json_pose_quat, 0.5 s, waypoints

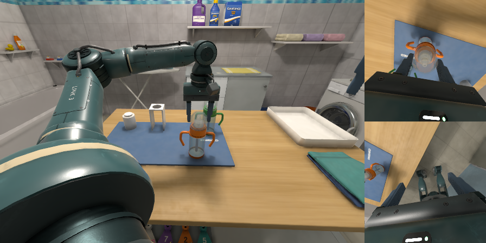R 416 -3 369, 0 0 -100, 0 -100 0, 110. L 426 364 180, 0 0 -100, -76 65 0, 59. Base. Head 49 31. Camera 89 68 432, 57 64 -51, 75 -66 0
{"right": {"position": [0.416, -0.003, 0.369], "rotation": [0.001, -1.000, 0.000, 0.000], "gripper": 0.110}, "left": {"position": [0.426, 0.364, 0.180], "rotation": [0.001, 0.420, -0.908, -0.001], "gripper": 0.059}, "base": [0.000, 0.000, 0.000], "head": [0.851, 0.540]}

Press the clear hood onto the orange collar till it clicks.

{"right": {"position": [0.417, -0.003, 0.368]}, "left": {"position": [0.426, 0.364, 0.179], "rotation": [0.001, 0.420, -0.908, -0.002], "gripper": 0.075}}
